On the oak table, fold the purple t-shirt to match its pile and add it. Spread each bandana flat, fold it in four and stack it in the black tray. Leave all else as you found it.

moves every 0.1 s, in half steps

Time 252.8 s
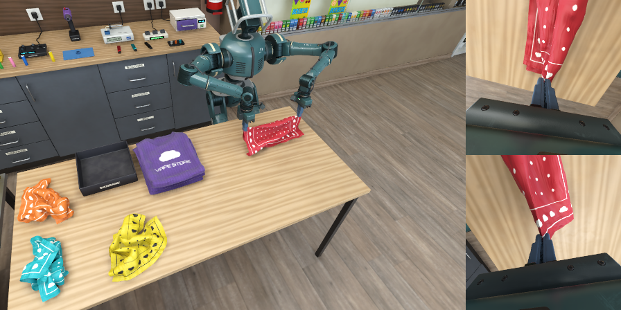C547 R534754536503600494542493410003e460681547 L615755574503600493458508590002e654683637

R485534532495500498500 L485532532
R485534532496500497500 L485534532497500499500
R483534533496500497500 L483534533495500498500
R483532533495500498500 L483532533495500498500
R485530532494500496500 L485532532495500498500
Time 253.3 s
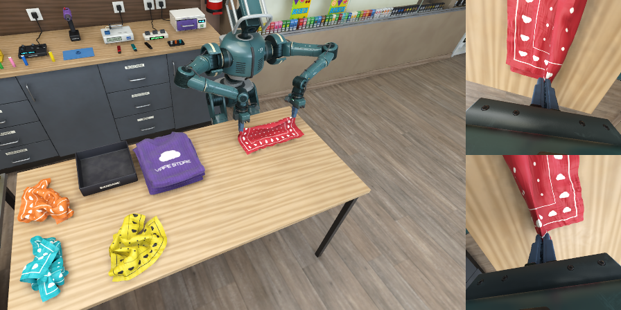C547 R530763545505599489542488410003e456685548 L610764583505599489458512590002e656686641

R485530532494500496500e492506502 L487530531494500496500
R485530532494500496500 L485530532494500496500
R487528531494500496500 L485528532494500496500
R486528530495500498500 L487526531494500496500
R486524530495500498500 L488524529492500497500
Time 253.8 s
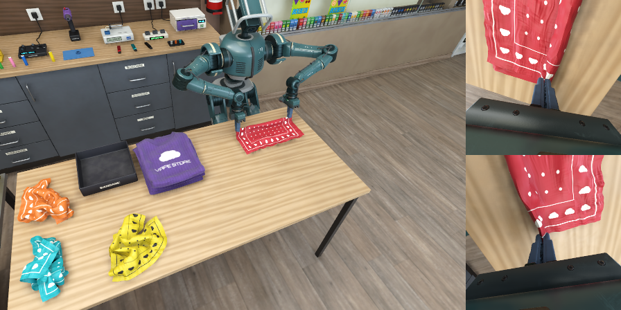C547 R526771554508598483542482411003e454688548 L606772592508598483459519589002e657690643

R486522530494500496500 L487524527495500498500
R487520527494500496500 L487522527495500498500
R488520524495500498500 L486518525495500498500e499510498
R490518523495500498500 L488518524495500498500
R490516523495500498500 L490516523496500497500
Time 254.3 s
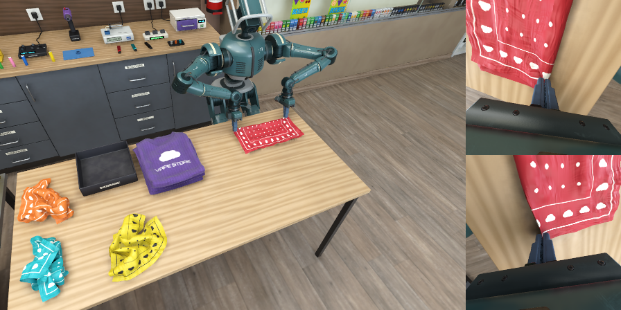C547 R523777561511597478541476412003e453692548 L603777599510597478459524588002e658694644

R490514521495500498518 L490514521496500497519
R495508512 L495508512
R497502504
hold
R499498503503500501500 L501498502
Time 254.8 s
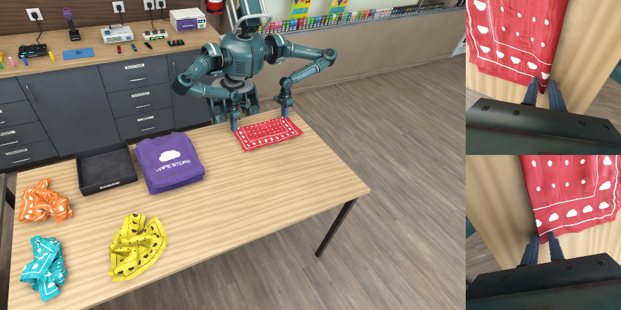C547 R521778564511597477541474412021e453695547 L602779601511597477459526588021e658696643

R497488508506500504500 L497488508506500504500
R495476512513498507500 L494476514513498507500
R497466508515494508500e494468505 L496466509515494508500
R502462499515492508500e501464506 L497460499515490508500
R511458487515488508500 L498454487515488508500
